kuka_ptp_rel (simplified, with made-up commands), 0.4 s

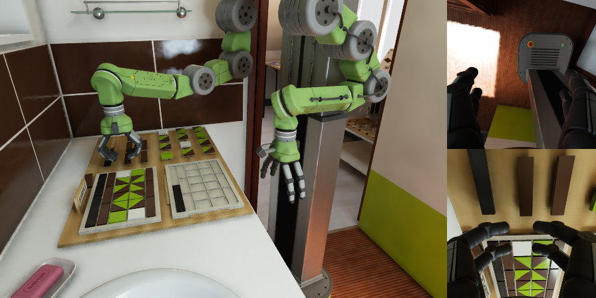R joints -12 1 64 39 133 131 -25, 542 -95 55, -1 1 -100, -98 17 1, 31, tips 18 -23 131, 18 23 131, -18 23 131, -18 -23 131. L joints 3 -64 12 146 142 115 -131, 126 200 6, 0 0 -100, 0 -100 0, 126, tips 18 74 147, 18 -74 147, -18 -74 147, -18 74 147. Torso joints 727. Base. Camera 582 801 456, -37 -83 -41, -91 41 -2

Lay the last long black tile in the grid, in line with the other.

R: PTP_REL {A1 9.87, A2 8.06, A3 -8.31, A4 -3.89, A5 4.21, A6 -6.80, A7 -5.63}
R: GRIP(30.2)
L: PTP_REL {A1 0.21, A2 -0.04, A3 -0.01, A4 0.02, A5 0.05, A6 -0.07, A7 -0.17}
